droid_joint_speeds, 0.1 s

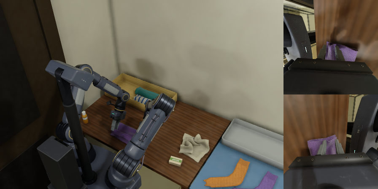R joints -4 51 15 97 -19 73 -53, 359 -80 34, -53 -1 -85, -85 0 53, 28. L joints -4 46 7 101 -17 70 -63, 353 135 33, -53 0 -85, 85 -1 -53, 28. Torso joints 493. Base. Camera -607 -828 1376, 62 47 -63, 57 -82 -5

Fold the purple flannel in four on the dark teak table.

[-0.03, -0.11, 0.01, 0.25, -0.02, -0.19, 0.08, 0.75, -0.03, -0.14, 0.01, 0.28, -0.02, -0.21, 0.09, 0.74, 0.000, 0.000, 0.000, 0.00]
